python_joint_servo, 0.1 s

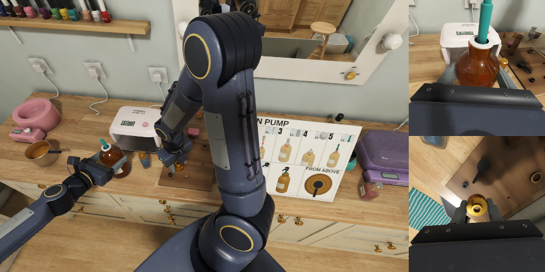R joints -18 29 -25 125 -18 28 12, 364 -226 91, 0 0 -100, 0 -100 0, 42. L joints 33 81 53 99 0 -1 -95, 549 -68 103, 40 -86 -33, -91 -42 0, 78. Torso joints 583. Base. Head -42 53. Camera 28 -50 749, 45 -41 -80, -67 -74 0
right.servo_j([-0.311, 0.503, -0.430, 2.175, -0.314, 0.494, 0.204])
right.gripper.move(0.042)
left.servo_j([0.580, 1.410, 0.930, 1.729, 0.001, -0.016, -1.662])
left.gripper.move(0.078)
torso.move(0.583)
base.move(0.000, 0.000, 0.000)
head.move(-0.738, 0.920)

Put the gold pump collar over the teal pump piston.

right.servo_j([-0.325, 0.457, -0.308, 2.057, -0.343, 0.689, -0.003])
right.gripper.move(0.032)
left.servo_j([0.579, 1.408, 0.929, 1.729, 0.001, -0.015, -1.661])
left.gripper.move(0.072)
